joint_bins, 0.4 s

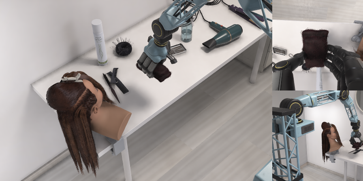R joints 17 77 10 68 -14 21 -93, 918 -156 966, 27 0 -96, 1 100 1, 61, tips 0 -46 176, 30 35 178, 0 38 178, -30 34 177. Torso joints 866. Camera 25 647 2094, 54 -42 -73, -66 -75 -6

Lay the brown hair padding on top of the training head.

116 97 123 152 138 134 134 77 128 128 128 128 128 128 128 128 128 128 128 128 129
